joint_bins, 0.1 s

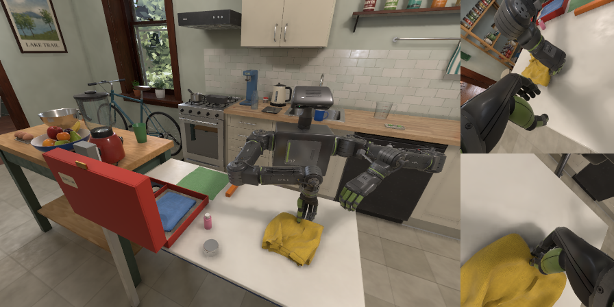R joints 84 18 -80 104 94 -96 -75, 392 -23 826, 47 -16 -87, -82 29 -49, 0, tips 16 36 125, 21 51 126, 5 49 126, -13 47 122, -28 49 109. L joints 97 65 -77 125 103 -66 0, 378 156 932, 0 0 -100, -47 89 0, 46, tips 15 -16 124, 21 -77 125, 4 -78 125, -13 -78 122, -28 -80 109. Torso joints 273. Base. Camera 1088 -211 1469, -88 -14 -45, -17 99 1

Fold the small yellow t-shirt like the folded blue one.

129 128 130 126 131 126 126 0 128 128 128 128 128 128 128 128 128 128 128 128 128 128 128 128 128 128 128 128 128 128 122 128 128 128 128 128 128 128 128 128 128 128 128 128 128 128 128 128 128 128
